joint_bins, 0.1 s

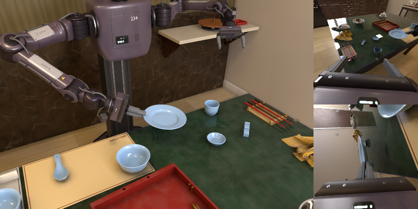R joints 85 71 -120 115 7 13 -22, 503 -111 112, 47 82 -33, -16 -29 -94, 3. L joints 91 134 -85 117 -45 42 -120, 350 480 250, 74 -46 -50, -54 -84 -4, 110. Torso joints 632. Base. Camera 1294 -482 695, -74 41 -53, 48 87 0

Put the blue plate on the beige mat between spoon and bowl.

128 134 128 129 127 129 127 0 128 128 128 128 128 128 128 255 128 128 128 128
